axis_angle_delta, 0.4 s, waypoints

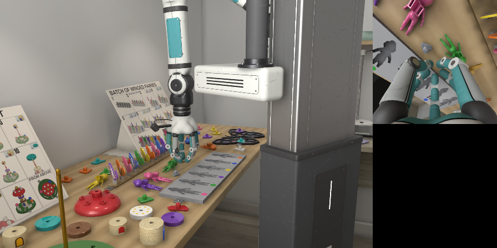R 278 183 51, 0 -1 -100, 44 -90 1, 22, tips 0 -19 147, 18 -6 146, 11 15 146, -11 15 146, -18 -6 146. Base. Camera -652 801 407, 81 -55 -21, -57 -82 -2

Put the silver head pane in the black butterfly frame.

position: -1.4 4.4 0.2; rotation: 0.05 0.02 -1.00 11.6; gripper: 2.2; thumb: 0.0 0.0 -0.1; index: 0.0 0.0 0.0; middle: 0.0 0.0 0.0; ring: 0.0 0.0 0.0; little: 0.0 0.0 0.0
base: 0.0 0.0 0.0
